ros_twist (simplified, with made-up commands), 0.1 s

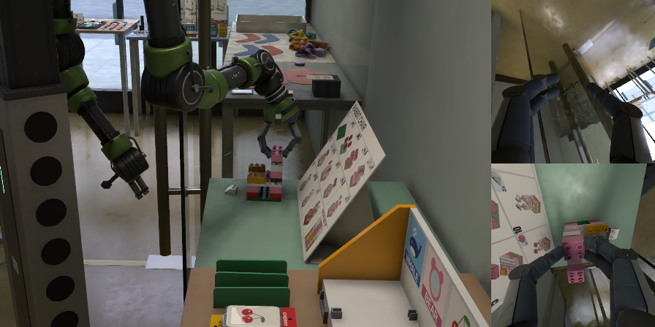R 496 -98 901, -3 3 -100, -78 63 4, 25, tips 0 -20 144, 12 22 146, -12 22 146. L 242 270 724, 43 46 -78, -19 89 42, 41, tips 0 29 145, 12 -28 147, -12 -28 147. Base. Camera -406 -1196 1436, 54 75 -37, 81 -58 2

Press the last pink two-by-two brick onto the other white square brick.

right_twist: {linear: {x: 0.003, y: 0.003, z: -0.009}, angular: {x: 0.02, y: 0.10, z: 0.00}}
right_gripper: {position: 0.010}
right_thumb: {thumb_x: 0.000, thumb_y: 0.000, thumb_z: 0.000}
right_index: {index_x: 0.000, index_y: 0.000, index_z: 0.000}
right_middle: {middle_x: 0.000, middle_y: 0.000, middle_z: 0.000}
left_twist: {linear: {x: 0.000, y: 0.000, z: 0.000}, angular: {x: 0.00, y: 0.00, z: 0.00}}
left_gripper: {position: 0.041}
left_thumb: {thumb_x: 0.000, thumb_y: 0.000, thumb_z: 0.000}
left_index: {index_x: 0.000, index_y: 0.000, index_z: 0.000}
left_middle: {middle_x: 0.000, middle_y: 0.000, middle_z: 0.000}
cmd_vel: {linear: {x: 0.000, y: 0.000}, angular: {z: 0.00}}
